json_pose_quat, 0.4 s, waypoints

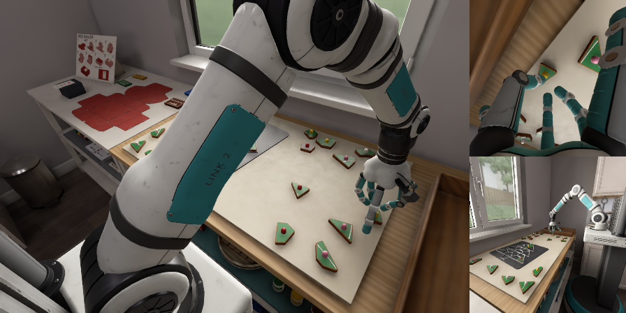R 593 -199 75, -2 -7 -100, 24 97 -8, 25, tips 0 -20 146, 113 -36 129, 12 17 147, -12 17 147, -113 -37 129. Base. Camera 44 -211 613, 56 53 -63, 64 -76 -7
{"arm": {"position": [0.593, -0.199, 0.075], "rotation": [0.007, -0.119, -0.992, 0.038], "gripper": 0.025, "thumb": [0.000, -0.020, 0.146], "index": [0.113, -0.036, 0.129], "middle": [0.012, 0.017, 0.147], "ring": [-0.012, 0.017, 0.147], "little": [-0.113, -0.037, 0.129]}, "base": [0.000, 0.000, 0.000]}

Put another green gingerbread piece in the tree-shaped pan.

{"arm": {"position": [0.592, -0.209, 0.071], "rotation": [0.007, -0.125, -0.991, 0.042], "ring": [-0.013, 0.017, 0.147], "little": [-0.112, -0.037, 0.130]}}
